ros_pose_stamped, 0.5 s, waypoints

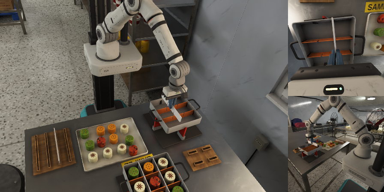R 625 186 163, 0 0 -100, 6 -100 0, 3. Base. Camera 1299 -291 933, -67 32 -67, 36 93 8
pose: {position: {x: 0.6251, y: 0.1859, z: 0.1627}, orientation: {x: -1.000, y: -0.029, z: -0.001, w: 0.002}}
gripper: {position: 0.0025}
base: {forward: 0.0000, left: 0.0000, turn_left: 0.000}

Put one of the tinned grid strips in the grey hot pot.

pose: {position: {x: 0.6259, y: 0.1866, z: 0.1543}, orientation: {x: -1.000, y: -0.029, z: -0.001, w: 0.001}}
gripper: {position: 0.0000}
base: {forward: 0.0002, left: 0.0000, turn_left: 0.000}
